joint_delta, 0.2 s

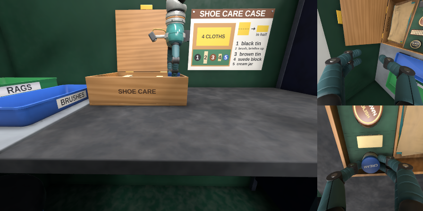R joints 131 37 -90 57 107 -88 48, 638 -52 96, 0 0 -100, 100 -2 0, 34, tips 0 -26 145, 12 25 147, -12 26 147. L joints 140 65 -62 89 -108 91 -128, 657 170 414, 77 -1 -64, -64 -1 -77, 40, tips 0 29 146, 12 -28 147, -12 -28 147. Torso joints 328. Base. Head 0 17. Camera 182 0 124, 96 0 -29, 0 -100 0

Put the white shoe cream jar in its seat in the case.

R497503502504500504495485t500509497i500492498m500492498 L500500500500500500500499t500500500i500500500m500500500 B500500500 E501499
